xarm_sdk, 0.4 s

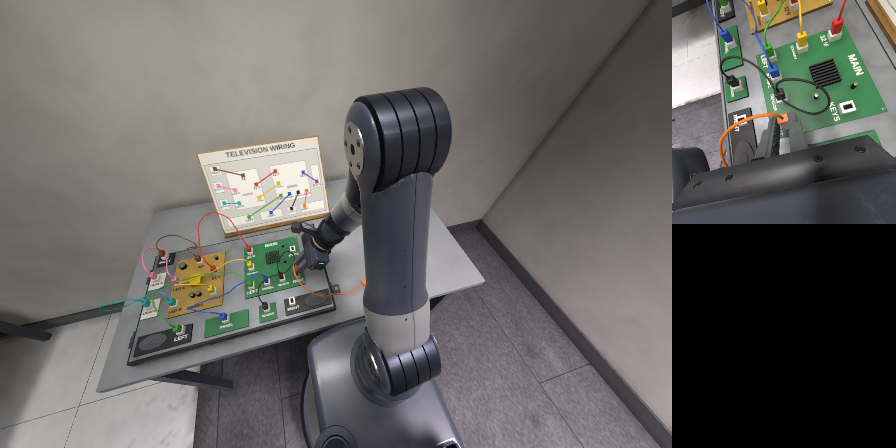R 367 160 106, 0 62 -79, 100 0 0, 15. Base. Head -15 51. Camera 14 134 722, 61 -16 -78, -26 -97 0
arm.set_servo_cartesian([366.7, 160.2, 105.7, -179.7, -38.0, 89.7])
arm.set_gripper_position(114)
base.move(0.0, 0.0, 0.0)
head.move(-15.0, 50.9)

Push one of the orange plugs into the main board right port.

arm.set_servo_cartesian([367.2, 160.9, 95.8, -179.6, -37.9, 89.6])
arm.set_gripper_position(0)
head.move(-14.9, 50.9)
